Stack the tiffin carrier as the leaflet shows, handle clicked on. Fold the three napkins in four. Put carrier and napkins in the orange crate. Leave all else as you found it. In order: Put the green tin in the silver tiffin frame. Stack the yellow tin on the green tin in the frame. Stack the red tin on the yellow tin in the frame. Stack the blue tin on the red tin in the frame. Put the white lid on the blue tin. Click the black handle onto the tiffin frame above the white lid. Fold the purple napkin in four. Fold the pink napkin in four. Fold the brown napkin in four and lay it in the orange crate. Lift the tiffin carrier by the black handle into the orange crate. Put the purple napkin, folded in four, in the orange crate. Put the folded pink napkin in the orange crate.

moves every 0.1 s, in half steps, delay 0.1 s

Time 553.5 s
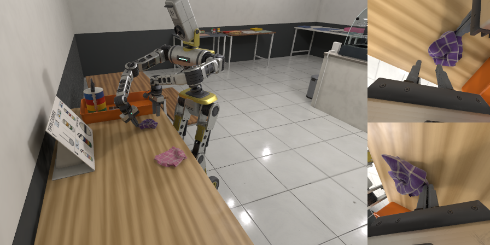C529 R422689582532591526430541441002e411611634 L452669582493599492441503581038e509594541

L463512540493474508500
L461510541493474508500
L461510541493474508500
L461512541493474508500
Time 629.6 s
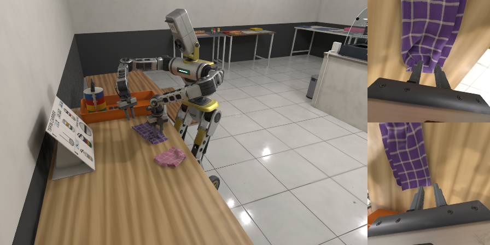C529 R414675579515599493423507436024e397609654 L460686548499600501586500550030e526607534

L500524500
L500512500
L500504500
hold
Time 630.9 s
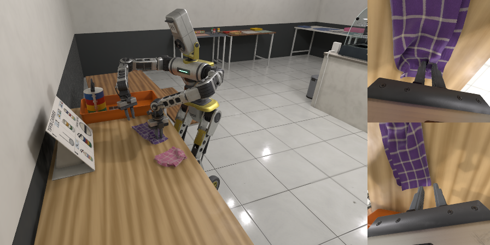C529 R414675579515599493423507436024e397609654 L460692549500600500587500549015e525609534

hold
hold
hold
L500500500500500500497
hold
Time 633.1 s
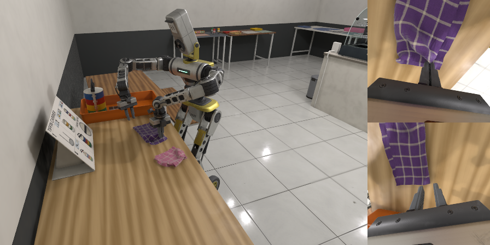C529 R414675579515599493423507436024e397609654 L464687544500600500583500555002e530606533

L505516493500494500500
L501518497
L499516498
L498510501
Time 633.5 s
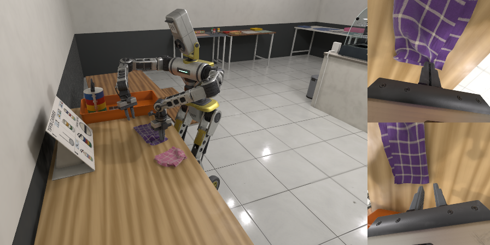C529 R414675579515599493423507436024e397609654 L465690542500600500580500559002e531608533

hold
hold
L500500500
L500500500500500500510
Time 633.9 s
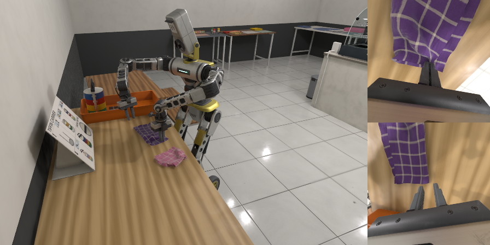C529 R414675579515599493423507436024e397609654 L465691542500600500580500559002e531608533

L500500500500500500508
L500502500
L506502503500500500503
L512502509
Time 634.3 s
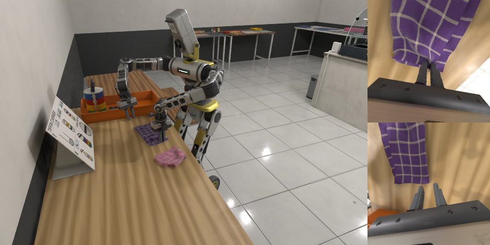C529 R414675579515599493423507436024e397609654 L465692542500600500580500559010e531608533

L519500512
L521500516
L523500516
L523502516
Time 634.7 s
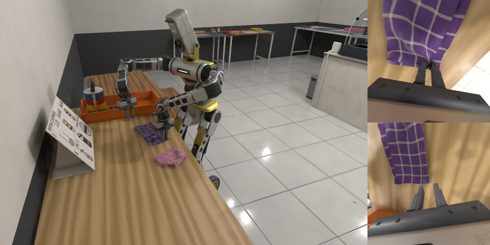C529 R414675579515599493423507436024e397609654 L469692545500600500581500559014e533608532

L520500514
L516498512
L511488507
L507478505
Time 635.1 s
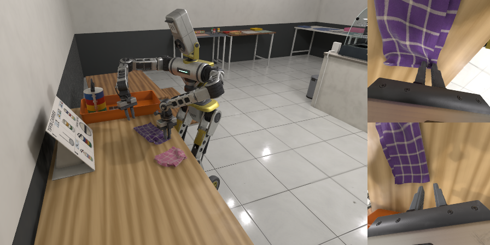C529 R414675579515599493423507436024e397609654 L473692548500600500580500559014e537608532

L502482503
hold
hold
R501500497500494500500 L498496501500496500500e492492502
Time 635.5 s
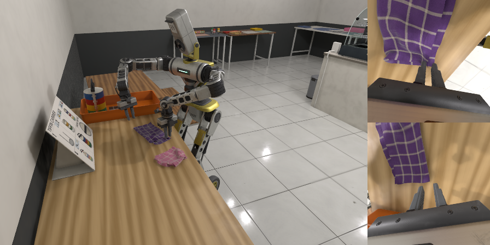C529 R414675579515599493423507436024e397609654 L473689548500600500580500559014e538606531

R500500493500490500500 L498492504500490500504
R500500488503486501500 L494486506500484500500
R502500487503480501503 L492482507500480500503
R502500483501474502500 L488476507500474500500
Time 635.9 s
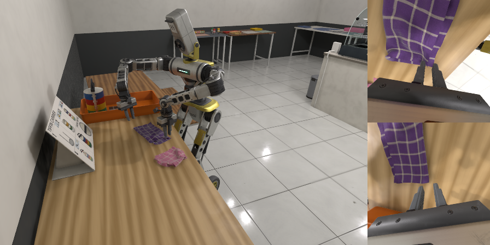C529 R414675578515599495428508431024e398609651 L473687549500600500576500565018e537605532

R501500481501470502500 L487474510500468500503
R501500478501468502500 L485478511500466500500
R503500477500468500503 L486484512500466500500
R501500478503468501500 L485490513501466502500
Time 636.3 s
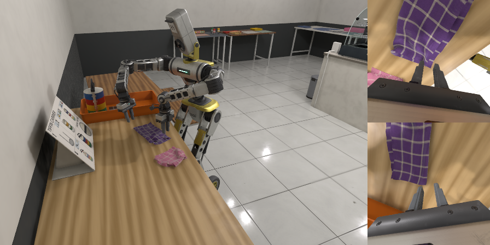C529 R415675573515599499446508416030e400610646 L470682551500600500558500581024e536603532

R501498478503468501500 L485496513500468504500e484494505
R501498478501468502500 L484500512500468504500e484494505
R502500480501468502504 L485502513500468504503e484498505
R502502480501468502500 L483502514500466504500
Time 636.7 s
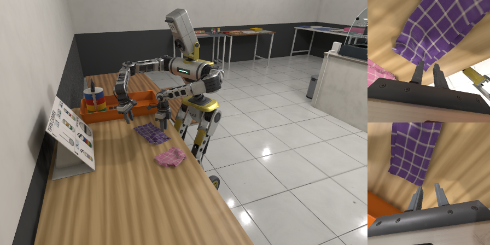C529 R415675569514599504465509407030e405611639 L467681553498600500539501592024e533601533

R503500477500468500500 L485502513500466504500
R505502476499470498500 L485502513500468504500
R508504477498470497503 L484502516500468504500
R510504478495468496500 L483502514500466504500
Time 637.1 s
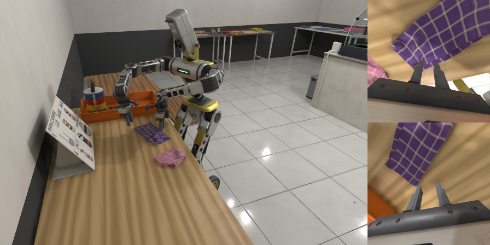C529 R416675564513599507490509401037e409613632 L463681557494600499513502599027e530602534

R510504478495468496500 L485502513500466504500
R510504478497470495500 L485500513500468504500
R512504477497470495503 L485500513500468504500e479494508
R512504477497468495500 L483502514500466504500
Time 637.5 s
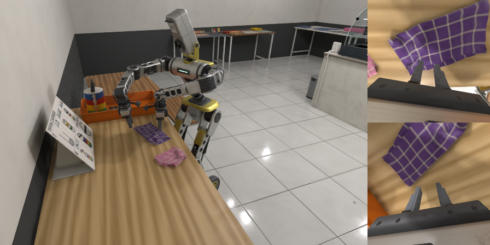C529 R418676559515598508513506401040e414615627 L460682560492600497488502599027e527602534

R510506478497468495500 L483502514500466504503
R510506478497470495500 L485502513500468504500
R512504477495470496503 L485502513500468504500
R510502481495472496500 L488502511499472503500
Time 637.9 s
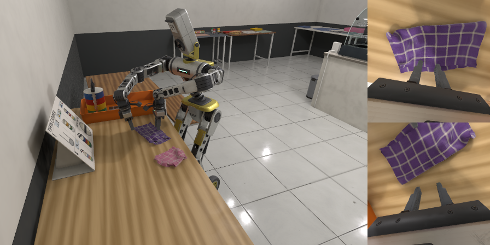C529 R421677554517598510536503407043e422617621 L456682563489599495464501593030e523601536

R507504484497478495500 L489500509499476503500
R505504488498484497500 L491500508499482503500
R506502490499488498500 L493500504501488502500
L497500502501494502500
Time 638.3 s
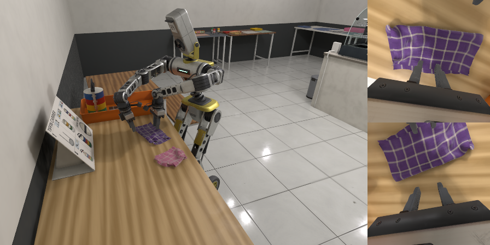C529 R422678551519598510550499413043e430618615 L454682565489599493449500586030e520601537

hold
hold
hold
R500500500
R505502501498498501500 L502502503500498500503
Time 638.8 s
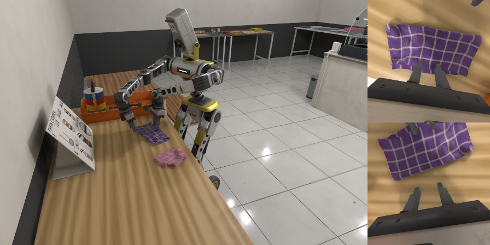C529 R422678551519598511551499414043e434618614 L454682565488599493448500585030e520602537

R515508505498494501500 L502504508500494500500
R527514510498492504500 L505506516498492501506e490494506
R540520514498488504500e459494526 L506510522498488501500
R547524517498486504500e467498524 L505512525498486501505
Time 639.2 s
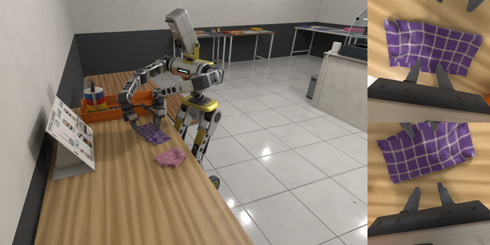C529 R427680552516598510555499417043e427619617 L454683567488599492444500583039e519601537

R547528517498486504500e479502515 L506518522498486501500
R535532512498490504500e486512512 L506520518500490500500
R517530506e498514504 L502520508
R504524500 L501516502500500500500
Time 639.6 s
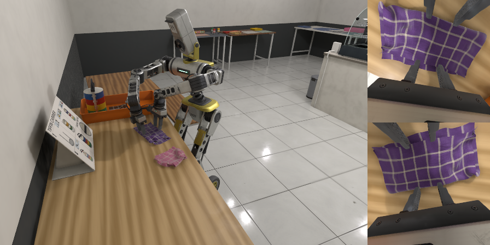C529 R435686555513599509562500422043e422619621 L455687571488599490437500578044e516602539

L500508500
R500504500
hold
hold
R496508498 L499508498
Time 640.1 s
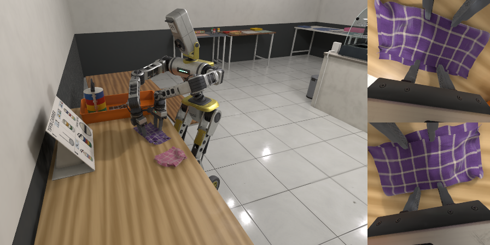C529 R435689555513599509562500422043e422621621 L456688571488599490437500578044e515603539

R494516497 L496514498
R496520498 L496518498
R499514498 L499514498
R500510500 L500510500
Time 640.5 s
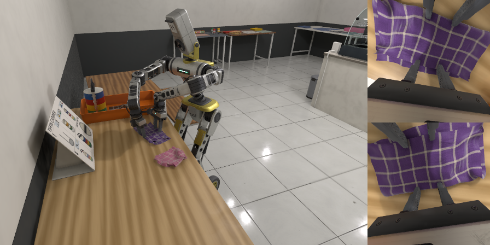C529 R434691555513599510562499421043e423622620 L455691571488599490437500578044e514605539

R500506500 L500506500
R500504500
hold
hold
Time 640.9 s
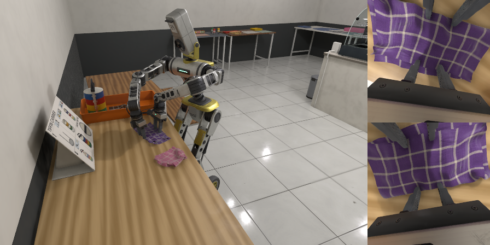C529 R434692555513599509562500421043e424623620 L455692571488599490438500578044e514606539

R500502500500500500494 L500502500500500500494
hold
hold
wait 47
R500502500500500500494 L500502500500500500493
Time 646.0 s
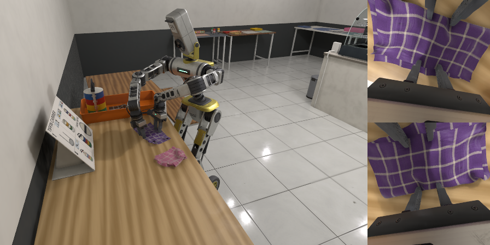C529 R434692555513599509562500421037e424623620 L455692571488599490438500578038e514606539

hold
hold
hold
R500502500500500500494 L502502499500500500494
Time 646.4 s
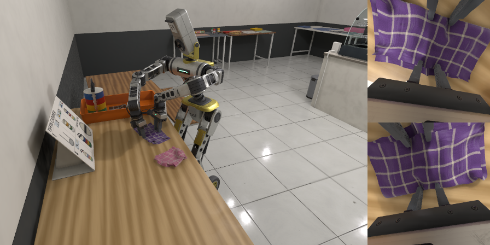C529 R434692555513599509562500421031e424623620 L455692571488599490438500578031e514606539

hold
hold
R500502500500500500493 L500502500499500498494
hold
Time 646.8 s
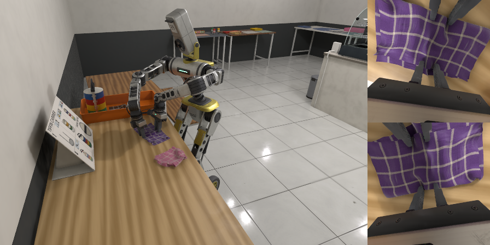C529 R434692555513599509562500421018e424623620 L455692571488599490437500578019e514606539

L500504500500500500500
hold
R500504500
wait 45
R500504500500500500494 L500504500500500500493
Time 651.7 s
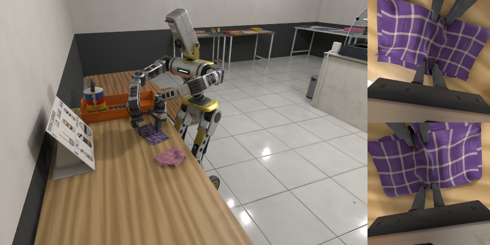C529 R434692555512599509562500421018e424623620 L455692571488599490437500578019e514606539

hold
hold
hold
R500504500502500499496 L499504498500500500496
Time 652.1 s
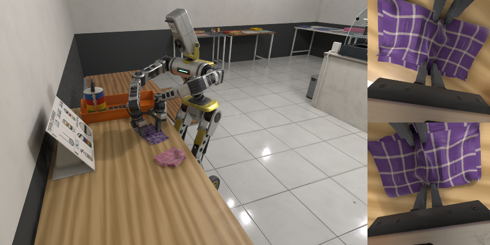C529 R434692555512599509562500421013e424623620 L455692571487599490437500578012e514606539

hold
R500504500500500500497
hold
R500504500500500500506 L502504499499500498497
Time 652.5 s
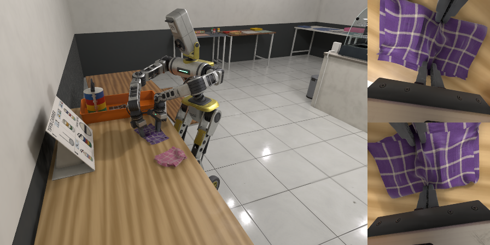C529 R434692555513599509562499421002e424623620 L455692571487599490437500578011e514606539

hold
hold
hold
R500504500500500500495 L499504498502500499494
L499504498502500499494
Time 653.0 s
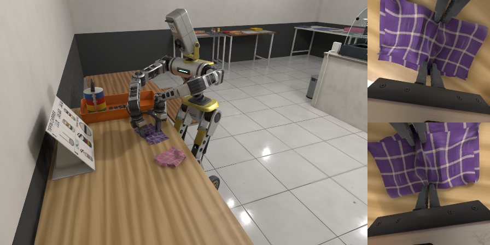C529 R434692555513599509562500421006e424623620 L455692571488599490437500578011e514606539

L500504500500500500495
L500504500500500500495
L502504499500500500495
hold
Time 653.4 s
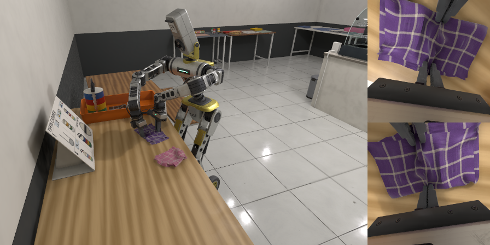C529 R434692555513599509562499421002e424623620 L455692571488599490437500578009e514606539

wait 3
L500502500
hold
L500500500
L500498500
hold
hold
L499500498
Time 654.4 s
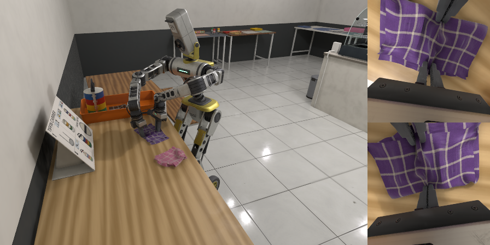C529 R434692555513599509562499421002e424623620 L455692571488599491437500578009e515606539

hold
R500504500500500500512 L500500500500500500510
L500502500500500500504
R500502500500500500518 L500502500500500500504
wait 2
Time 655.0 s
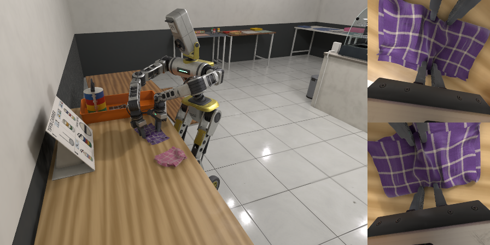C529 R434692555513599509562499421024e424623620 L455692571488599491437500578023e515606539

hold
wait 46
R500502500500500500510 L500502500500500500510
hold
R500502500500500500510 L500500500500500500510
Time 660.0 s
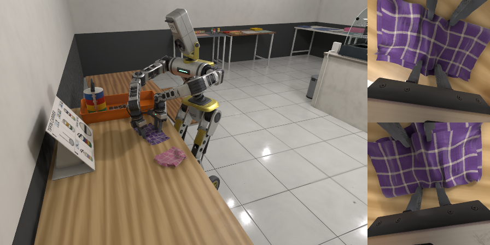C529 R434692555513599509562499421034e424623620 L455692571488599491437500578033e515606539

hold
R500500500
R500494500 L499494498
R500488500 L499488498
R504486502 L501486497
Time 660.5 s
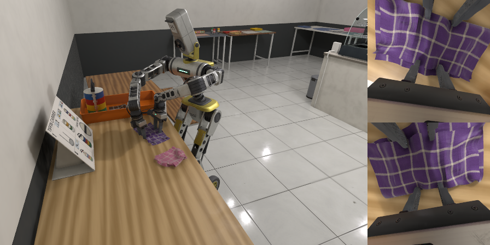C529 R434692555513599509562500422044e424623620 L455692571488599491437500578043e515606539

R509488504 L502488496
R508496502 L501496495
R505504501 L502504496
L501506497
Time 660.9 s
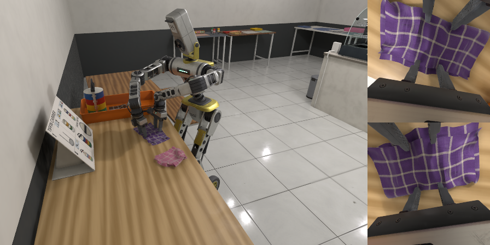C529 R436690555513599509562499421044e422622621 L455689570488599491437500578043e516605538

hold
R500500500
hold
L500502500
R500506500 L500506500
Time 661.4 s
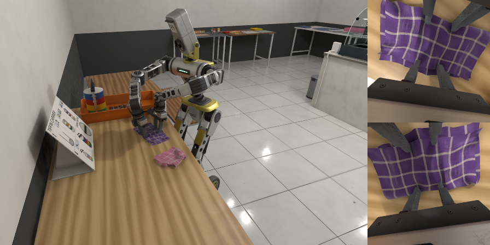C529 R436691555513599509562499421044e422622621 L455690570488599491437500578043e516605538

R500510500 L500510500
R500510500 L500510500
R502508499 L500508500
hold
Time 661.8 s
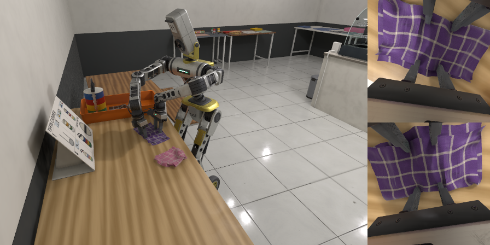C529 R436692555513599509562499421044e423623621 L455692570488599491437500578043e516606538

hold
R500504500500500500493 L500502500499500498494
R501504502
L500502500500500500500
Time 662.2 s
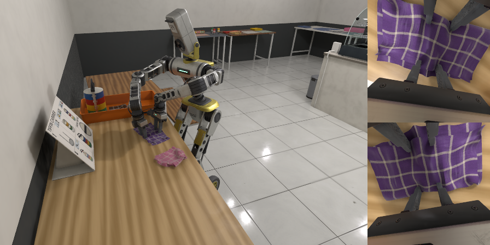C529 R436692555512599509562500422037e423623621 L455692570488599490437500578037e515606538

hold
hold
R501504502501500497494 L502502499500500500494
hold
